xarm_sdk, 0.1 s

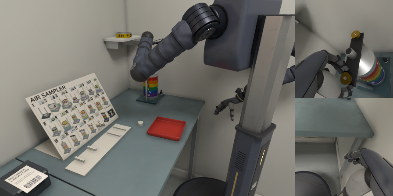R 150 -201 -13, -7 37 -93, 100 -3 -8, 96, tips 15 -12 123, 21 106 124, 4 106 125, -13 107 122, -28 104 102. L 592 69 257, -1 -1 -100, -90 43 0, 35, tips 15 -21 124, 23 -71 126, 6 -71 125, -10 -40 66, -22 -39 60. Camera -404 827 572, 73 -56 -40, -61 -79 -1
right.set_servo_cartesian([150.0, -201.1, -12.8, -174.9, -21.6, 86.7])
right.set_gripper_position(850)
right.move_thumb(14.9, -12.1, 123.1)
right.move_index(21.1, 105.7, 124.2)
right.move_middle(4.0, 106.4, 125.3)
right.move_ring(-12.5, 106.7, 121.6)
right.move_little(-28.2, 104.4, 102.2)
left.set_servo_cartesian([591.5, 69.1, 257.4, 179.9, -0.4, -115.5])
left.set_gripper_position(309)
left.move_thumb(15.2, -21.5, 123.9)
left.move_index(23.4, -71.3, 125.8)
left.move_middle(5.9, -71.4, 124.9)
left.move_ring(-9.8, -40.4, 65.7)
left.move_little(-21.6, -39.1, 59.9)

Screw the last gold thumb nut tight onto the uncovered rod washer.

right.set_servo_cartesian([149.8, -201.3, -12.8, -174.9, -21.6, 86.7])
right.move_thumb(14.9, -12.0, 123.1)
right.move_index(21.1, 105.6, 124.3)
right.move_middle(3.9, 106.3, 125.3)
right.move_ring(-12.6, 106.7, 121.6)
left.set_servo_cartesian([591.7, 69.1, 257.5, 179.9, -0.4, -115.5])
left.set_gripper_position(77)
left.move_thumb(15.2, -32.9, 124.4)
left.move_index(23.4, -60.6, 125.8)
left.move_middle(5.9, -59.9, 125.5)
left.move_ring(-9.9, -40.2, 64.9)
left.move_little(-21.4, -39.1, 60.0)
